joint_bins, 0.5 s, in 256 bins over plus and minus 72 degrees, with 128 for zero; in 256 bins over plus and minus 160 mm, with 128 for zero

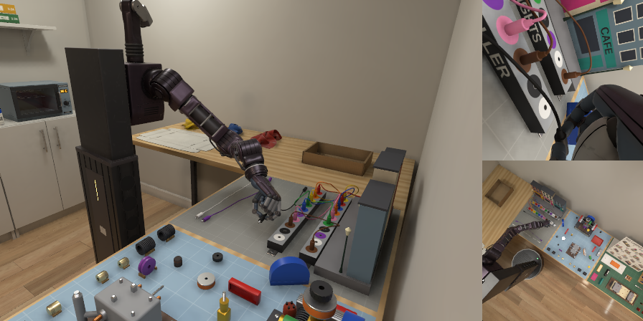R joints 33 34 112 95 -34 -62 -60, -31 -669 65, -51 -6 -86, 11 -99 0, 2, tips 15 29 90, 15 49 92, 6 37 53, -9 36 47, -18 35 43. Torso joints 662. Base. Camera -612 -1045 490, 74 58 -35, 63 -78 3

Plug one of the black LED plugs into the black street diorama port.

148 147 120 119 111 116 154 0 128 128 128 128 128 128 128 128 128 128 128 128 128 128 127 128 128 128 128
